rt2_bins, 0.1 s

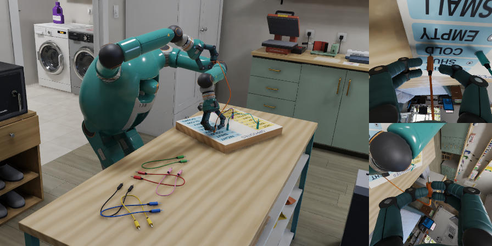R 510 -23 377, 50 69 -53, 9 57 82, 5, tips 0 -13 130, 12 9 132, -12 9 131. L 562 -47 71, 40 -17 -90, 36 93 -1, 29, tips 0 24 130, 12 -22 131, -12 -23 130. Base. Camera 1202 -1532 705, -45 82 -35, 87 50 6

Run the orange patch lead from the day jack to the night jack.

0 128 128 128 128 128 128 255 128 128 128 128 128 128 128 128 128 128 128 128 128 128 128 208 128 124 127 128 132 128 128 132 128 128 128 128
